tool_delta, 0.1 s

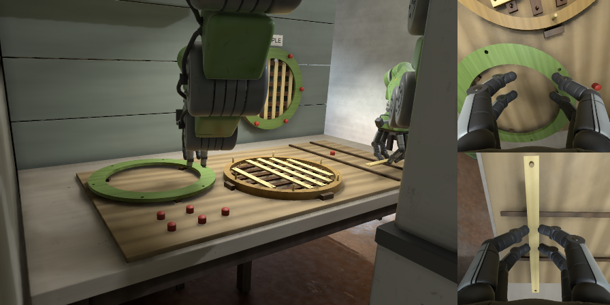R 520 288 1072, 0 100 0, -56 0 83, 12, tips 18 -14 146, 18 14 146, -18 14 146, -18 -14 146. L -87 260 918, 0 100 0, 24 0 -97, 57, tips 18 37 147, 18 -36 146, -18 -37 146, -18 37 146. Base. Camera 350, 1 25 97, 100 -3 0

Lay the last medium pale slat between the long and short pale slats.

R527507482500500484488t500515493i500479490m500477489r500523489 L500500500500500512501t500500500i500500500m500500500r500500500 B500500500
